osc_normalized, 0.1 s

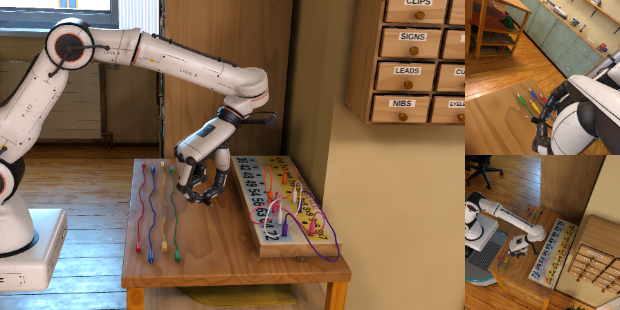R 539 -66 875, -1 -6 -100, -89 -46 4, 0, tips 25 54 154, 28 79 156, 9 64 89, -15 61 80, -31 60 72. Base. Camera 454 -1249 1438, 12 93 -35, 99 -11 5

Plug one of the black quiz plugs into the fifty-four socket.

[0.026, 0.019, 0.055, 0.047, 0.038, 0.194, 1.00, 0.000, 0.000, 0.000, 0.000, 0.000, 0.000, 0.000, 0.000, 0.000, 0.000, 0.000, 0.000, 0.000, 0.000, 0.000, 0.000, 0.000, 0.000]
